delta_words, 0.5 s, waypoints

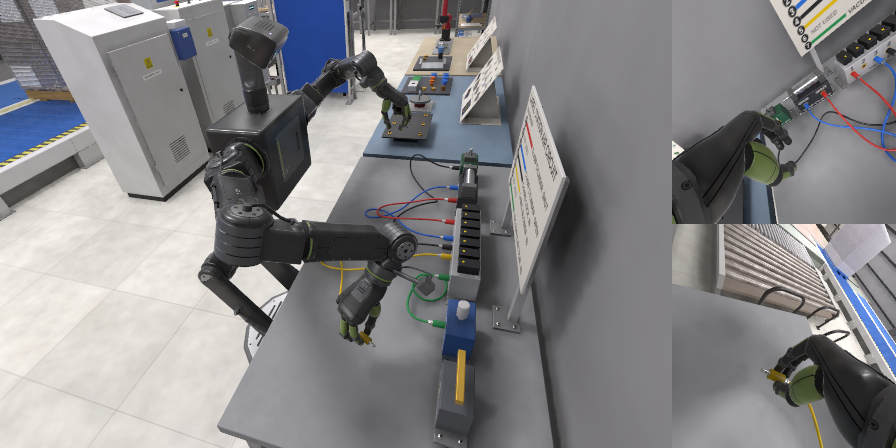R 6 666 466, 0 100 1, -82 0 -58, 9, tips 15 34 124, 24 58 126, 6 58 125, -10 42 56, -22 42 51. L 164 500 1175, -1 100 0, -97 -1 23, 24, tips 14 -27 124, 24 -67 125, 6 -67 126, -10 -40 66, -21 -40 59. Base. Camera 749, -5 61 79, 100 8 0

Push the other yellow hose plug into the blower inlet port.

R right 63 down 21 near 91 ccw 36 close 9t503522492i498487495m499490495r500499500l500500500 L right 0 close 1t500500500m500500500r500500499l500500499
